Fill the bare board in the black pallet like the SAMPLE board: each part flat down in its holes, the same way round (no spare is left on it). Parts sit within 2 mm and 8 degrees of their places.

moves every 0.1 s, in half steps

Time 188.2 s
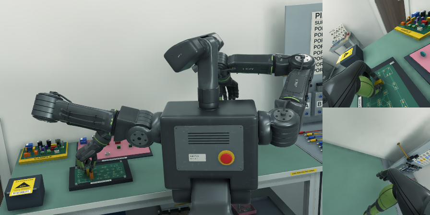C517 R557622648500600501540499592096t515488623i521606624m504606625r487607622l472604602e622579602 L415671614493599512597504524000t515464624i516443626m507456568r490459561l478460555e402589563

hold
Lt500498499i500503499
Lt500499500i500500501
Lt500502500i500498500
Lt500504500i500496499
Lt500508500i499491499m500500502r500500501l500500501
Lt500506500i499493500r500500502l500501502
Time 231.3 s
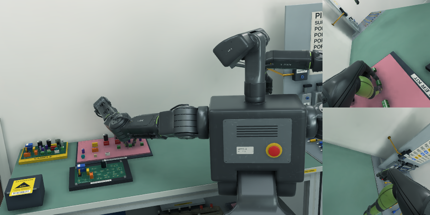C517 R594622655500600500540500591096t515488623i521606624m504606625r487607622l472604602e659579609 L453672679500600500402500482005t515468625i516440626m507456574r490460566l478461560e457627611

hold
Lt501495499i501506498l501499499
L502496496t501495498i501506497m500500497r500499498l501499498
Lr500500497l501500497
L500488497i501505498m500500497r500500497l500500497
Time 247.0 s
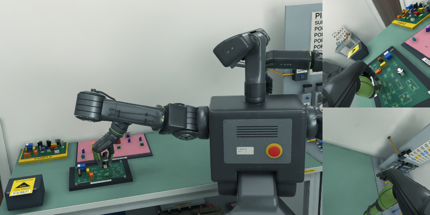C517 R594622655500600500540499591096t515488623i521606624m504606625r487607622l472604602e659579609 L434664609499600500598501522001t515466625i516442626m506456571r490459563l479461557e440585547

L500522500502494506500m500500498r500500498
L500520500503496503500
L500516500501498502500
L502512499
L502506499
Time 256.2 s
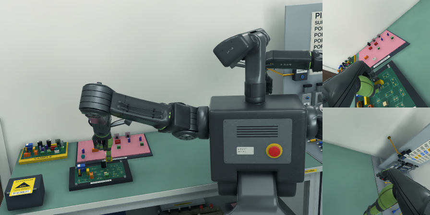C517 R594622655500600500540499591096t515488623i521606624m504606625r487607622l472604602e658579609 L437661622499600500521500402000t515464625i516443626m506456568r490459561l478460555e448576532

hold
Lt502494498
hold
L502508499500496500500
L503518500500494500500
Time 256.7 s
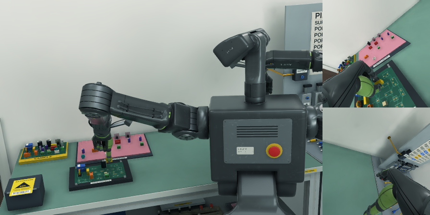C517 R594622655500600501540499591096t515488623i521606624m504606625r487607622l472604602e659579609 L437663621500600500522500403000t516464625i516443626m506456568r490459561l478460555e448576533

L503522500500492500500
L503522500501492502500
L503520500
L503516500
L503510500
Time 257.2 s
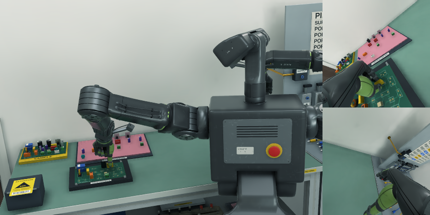C517 R594622655500600500540499591096t515488623i521606624m504606625r487607622l472604602e659579609 L437668622499600501526501403000t516464625i516443626m506456568r490459561l478460555e446579535

L502506499
hold
hold
L503498500
hold
hold
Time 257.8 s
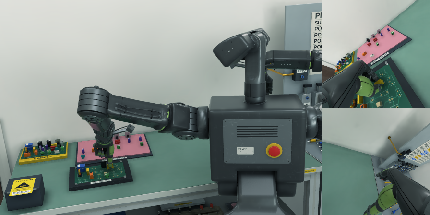C517 R594622655500600500540499591096t515488623i521606624m504606625r487607622l472604602e659579609 L437669622499600501526501404000t516464625i516443626m506456568r490459561l478460555e446580535

L502500499503506500500
L502500499504512502500
L500500500504510502500
L502500499
L502502499500500500500
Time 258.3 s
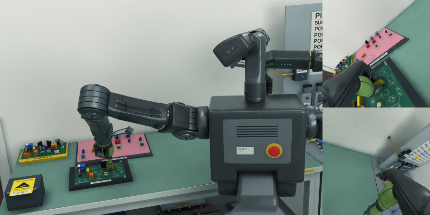C517 R594622655500600500540499591096t515488623i521606624m504606625r487607622l472604602e659579609 L437670622499600503520503402000t516464625i516443626m506456568r490459561l478460555e446578536

L502502499
L503502500
L503502500
hold
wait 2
Lt500497499i500503499
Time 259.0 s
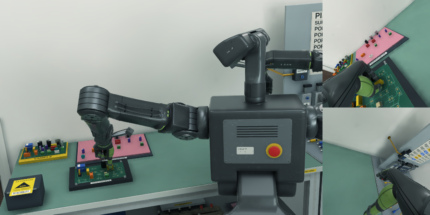C517 R594622655500600500540499591096t515488623i521606624m504606625r487607622l472604602e659579609 L437671622499600503520503402000t516464625i516443626m506456568r490459561l478460555e446579536

Lt500499500i500501500
Lt500502500i500498500
Lt500504500i500496500
Lt500507500i499493500m500500502r500500501l500500501
Lt500505500i499494500m500501503r500500502l500501502
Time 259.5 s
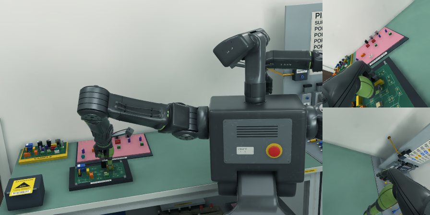C517 R594622655500600500540499591096t515488623i521606624m504606625r487607622l472604602e659579609 L437671622499600503520503402006t516468625i516439626m507456568r490459561l478460555e446579536

Li499497500m500501503r500501503l501502503
Lm500500502r500501503l501501503
L503492500t500499500m500500502l500500502
L503484500m500500502r500500502
L503468503m500500502l500500501
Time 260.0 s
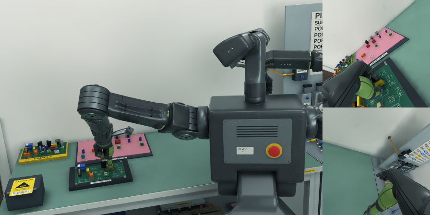C517 R594622655500600500540499591096t515488623i521606624m504606625r487607622l472604602e659579609 L437669622499600503520503402009t516470625i515436626m507457573r491460565l479461559e446578536

L499450508
L495448532m500499501
L489466563499502498500
L483488593
L478502616497502500500
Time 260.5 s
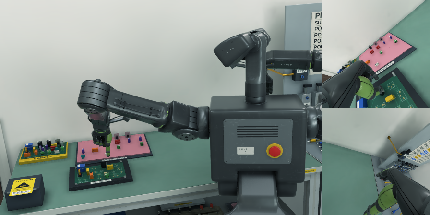C517 R594622654500600501540499591096t515488623i521606624m504606625r487607622l472604602e658579609 L434660634499600502519502402009t516470625i515436626m507456574r491460566l479461559e444577544

L477510618497502500500
L481516608497502500500
L486514578
L494510543
L497502518
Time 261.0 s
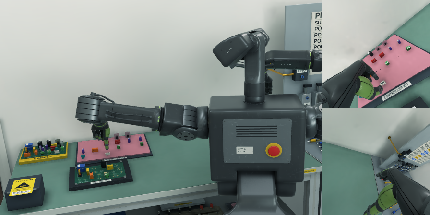C517 R594623655500600500540500591096t515488623i521606624m504606625r487607622l472604602e659579609 L429664658501600499518499402009t516470625i515436626m507456574r491460566l479461559e437593563

hold
hold
hold
L502506499
L502516499
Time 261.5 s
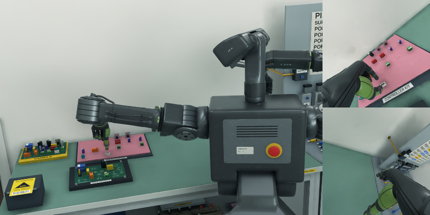C517 R594622655500600500540499591096t515488623i521606624m504606625r487607622l472604602e659579609 L429665660500600500518500402009t516470625i515436626m507456574r491460566l479461559e437594564

L502520499
L502518499
L502518499
L502518499
L502514499
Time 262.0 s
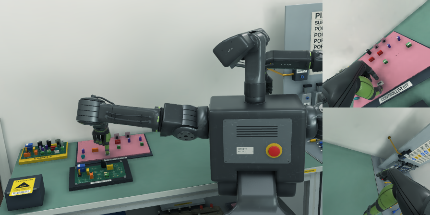C517 R594622655500600500540500591096t515488623i521606624m504606625r487607622l472604602e659579609 L429670660500600500518500402009t516470625i515436626m507456574r491460566l479461559e437595565

L502510499
L503506497
L503504497
hold
hold
Lt500494500i501507500
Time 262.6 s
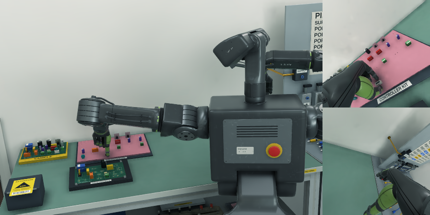C517 R594622655500600500540499591096t515488623i521606624m504606625r487607622l472604602e659579609 L429673660500600500518500402009t516470625i515436626m507456574r491460566l479461559e437596566

hold
Lt499494500i501508500
Lt499495499i501508499
Lt500495500i501508499
Lt501497499i501505498
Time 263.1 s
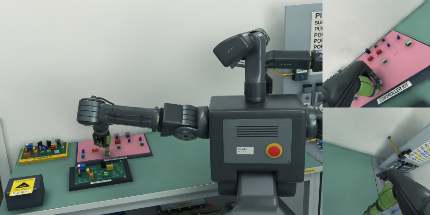C517 R594622655500600500540500591096t515488623i521606624m504606625r487607622l472604602e659579609 L429673660500600500518500402000t515464625i516443627m507456574r491460566l479461559e437596566

L500500497m500500499r499499498l500500499
L500498497m500500498l500500498
L502490496t500497499
L503478497
L502458496
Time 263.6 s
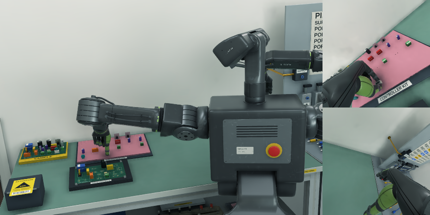C517 R594623655500600500540500591096t515488623i521606624m504606625r487607622l472604602e659579609 L429672660500600500518500402000t515464625i516443626m507456572r490459564l478461558e437595565

L504436489
L510436468
L520458435
L527480403
L534492380500498500500e534434411
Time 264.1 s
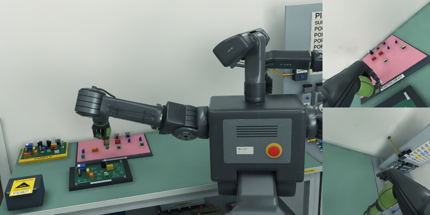C517 R594623655500600500540500591096t515488623i521606624m504606625r487607622l472604602e659579609 L432660647499600500518500402000t515464625i516443626m507456572r490459564l478461558e440583553

L538498369
L539502363499498498500
L538506372499498498500
L535514387
L527516416
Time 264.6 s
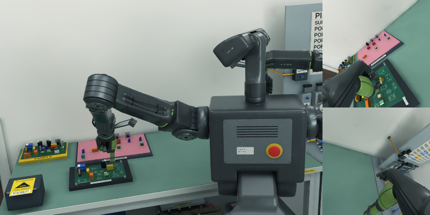C517 R594622654500600500540500591096t515488623i521606624m504606625r487607622l472604602e659579609 L441661616499600500520501402000t515464625i516443626m507456572r490459564l478461558e454569529

L517512451499500498500
L506506479
L503502495
hold
hold
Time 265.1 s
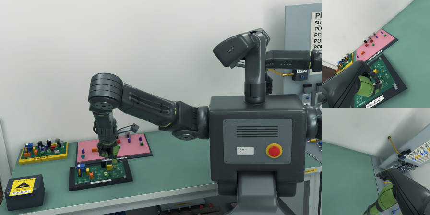C517 R594622655500600500540499591096t515488623i521606624m504606625r487607622l472604602e658579609 L444663606500600500520500402000t515464625i516443626m507456572r490459564l478461558e457568524

hold
L503508500497496500500t501494498i501505499m500500498r500500498l501499499e493504508
L501518502496494501500m500500497l501499498e487508513
L504522502496494501500r500500498e484520505
L503520503496494501500m500500498r500500498e482528497
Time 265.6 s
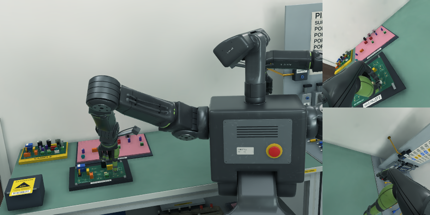C517 R594622655500600500540499591096t515488623i521606624m504606625r487607622l472604602e658579609 L444667606500600497524497403000t515463624i516443626m507456569r490459562l479460556e455570526

L501518502498496501500i500506498l500500499
L503516500
L503510500
L503506500
hold
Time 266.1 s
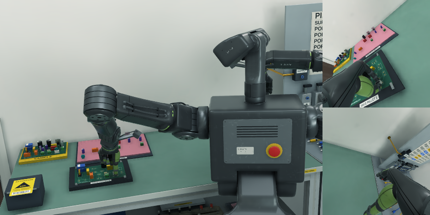C517 R594622654500600501540499591096t515488623i521606624m504606625r487607622l472604602e658579609 L444671607500600497525497403000t515463624i516443626m507456569r490459561l478460555e452576524

hold
hold
L500498497506502501500
L502498496513504503500
L502498496513504503500
L503498497511504501500
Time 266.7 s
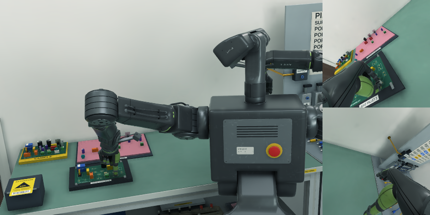C517 R594622654500600500540499591096t515488623i521606624m504606625r487607622l472604602e658579609 L444671606498600503523504403000t515463624i516443626m507456569r490459561l478460555e454579520

hold
hold
hold
hold
L503500500501500502500
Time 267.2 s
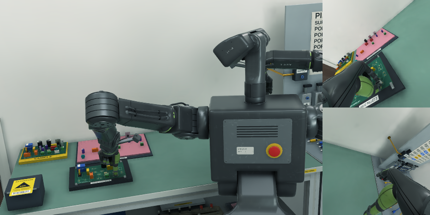C517 R594622655500600500540499591096t515488623i521606624m504606625r487607622l472604602e658579609 L444671606498600506522506403000t515463624i516443626m507456569r490459561l478460555e454580519

L503502500
L503502500
L501502502
L501502502
L502502499
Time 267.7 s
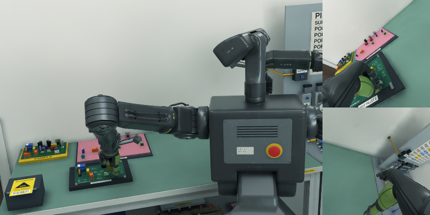C517 R594622654500600501540499591096t515488623i521606624m504606625r487607622l472604602e658579609 L444672607498600507522507403000t515463624i516443626m507456569r490459561l478460555e454582518

L502502499
hold
hold
Lt500498499i500503499
Lt500501500i500501500
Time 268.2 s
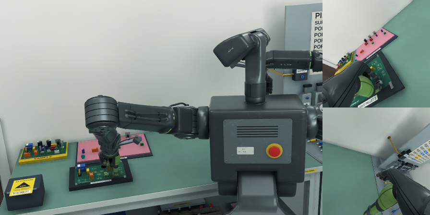C517 R594622654500600501540499591096t515488623i521606624m504606625r487607622l472604602e658579609 L444672606498600507522507403000t515463624i516443626m507456569r490459561l478460555e454582518

Lt500502500i500498500
Lt500505500i500496499
Lt500508500i499492499m500500501r500500501l500500501
Lt500510500m500500502r500500502l500500502
L503498500t499509501i499496500m500501503r500501503l501501503
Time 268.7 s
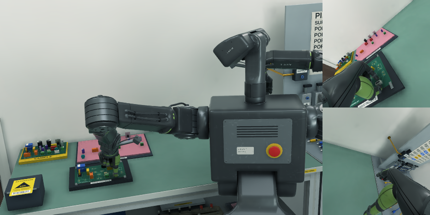C517 R594622654500600501540499591096t515488623i521606624m504606625r487607622l472604602e658579609 L444672606498600507522507403008t516469623i515436625m507456570r490459562l478460556e453582518

Lt499507501m500501503r500500502
L502492499t499505501i500501500m499500502r500500502l500500502
L502482499t500504501m499500502r500500502
L500464503500500500500t500498500m500499502l500500501
L498444510t500495500
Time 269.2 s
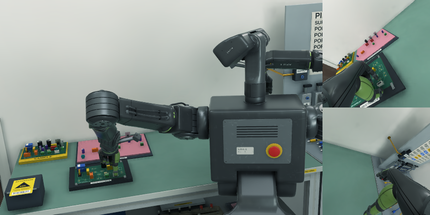C517 R594622654500600501540499591096t515488623i521606624m504606625r487607622l472604602e658579609 L444668606498600506522507403015t515476625i515435625m506457573r490460566l478461559e455577520

L487444531
L473464563497500500500t500497500
L461486585497502500500e473468607
L454498596e456520576
L454498599499502498500e448558547
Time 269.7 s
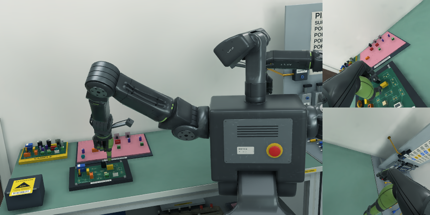C517 R594622655500600500540499591096t515488623i521606624m504606625r487607622l472604602e658579609 L436661624498600504521504402010t515471625i515436625m507456574r490460566l478461559e452565542

L452494606499502498500e445576550
L445494619497502500500
L441498627498502501500
L442504632498502501500
L446512621497502503500
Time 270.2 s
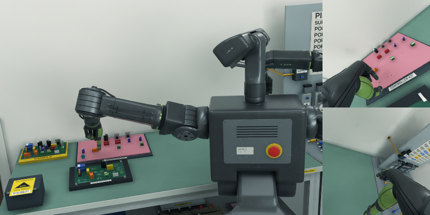C517 R594622655500600501540499591096t515488623i521606624m504606625r487607622l472604602e659579609 L421661656500600502519502402010t515471625i515436625m507456574r490460566l478461559e438589561

L452516603497502503500
L467516568498500501500
L482510532
L493500511
L498496501
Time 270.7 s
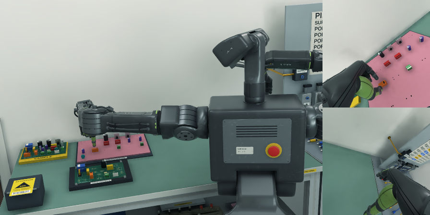C517 R594623655500600500540500591096t515488623i521606624m504606625r487607622l472604602e659579609 L413665672501600500518500402010t515471625i515436625m507456574r490460566l478461559e437608576

hold
L502498499500500500500
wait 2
L500496497
hold
L500500497t500501500i500499500
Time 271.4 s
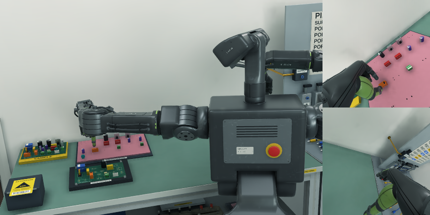C517 R594622655500600500540500591096t515488623i521606624m504606625r487607622l472604602e659579609 L413665672500600500518500402010t515471625i515436625m507456574r490460566l478461559e437608576

L502508499
L502518499
L502520499
L500518497
L502516496
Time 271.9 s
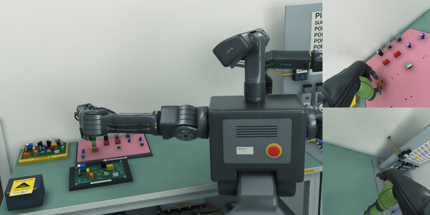C517 R594623655500600500540500591096t515488623i521606624m504606625r487607622l472604602e659579609 L413669672500600500518500402011t515472625i515435625m507456574r490460566l478461559e437609577

L503514497
L503508497
L502504499
hold
hold
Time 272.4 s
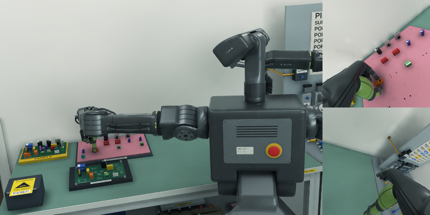C517 R594622655500600500540500591096t515488623i521606624m504606625r487607622l472604602e659579609 L413672672500600500518500402011t515472625i515435625m507456574r490460566l478461559e438610578

hold
hold
hold
L502494496
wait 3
Lt500494500i500505500
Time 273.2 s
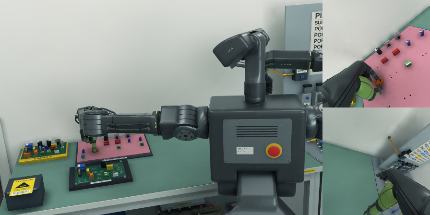C517 R594622655500600500540500591096t515488623i521606624m504606625r487607622l472604602e659579609 L413672672500600500518500402011t515471625i515435625m507456574r490460566l478461559e438610577

hold
Lt500494500i500505500
Lt500495500i500505500
Lt500495500i501505500
Lt500497499i500503499
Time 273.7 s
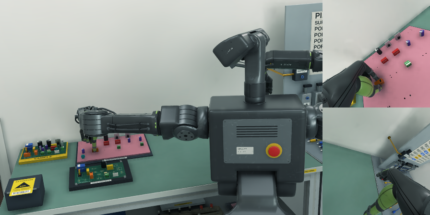C517 R594622655500600500540500591096t515488623i521606624m504606625r487607622l472604602e659579609 L413672672500600500518500402002t515465625i516440626m507456574r490460566l478461559e438610577

Lt501496498i501505498m500500498r500500498l501500498
Lm500500497r500500497
Lt501493498i501507498m500500497r500500497l501500497
L503494497i501506499m500500497r500499498l500499498
L503488497
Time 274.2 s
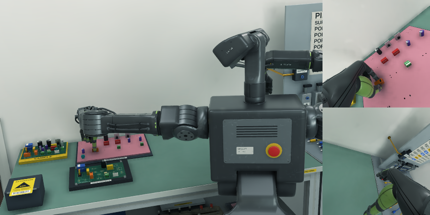C517 R594623655500600500540500591096t515488623i521606624m504606625r487607622l472604602e659579609 L413672672500600500518500402001t515465624i516441626m507456571r490460563l479461556e437610577

L502478499m500500498r500499498l500499499
L501464494
L501444489
L500436472
L501452440
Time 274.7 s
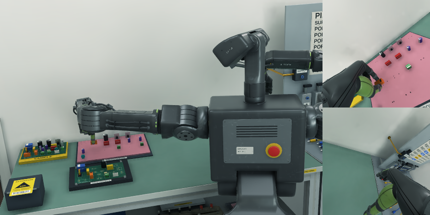C517 R594623655500600500540500591096t515488623i521606624m504606625r487607622l472604602e659579609 L413660668500600500518500402001t515464624i516441626m507456569r490459561l479460555e437604574

L499476406
L498488376
L498494360500498500500
L497498353
L497500356499498498500
